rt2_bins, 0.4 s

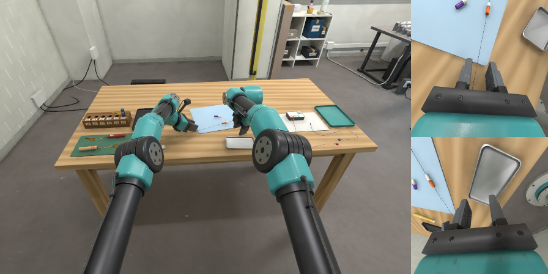R 872 -61 92, 16 12 -98, -80 -56 -20, 37. L 928 170 46, 44 -66 -61, -83 -55 0, 29. Camera 55 9 711, 76 8 -64, 11 -99 0

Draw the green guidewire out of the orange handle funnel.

0 129 129 127 128 128 128 153 129 128 126 128 128 128 175
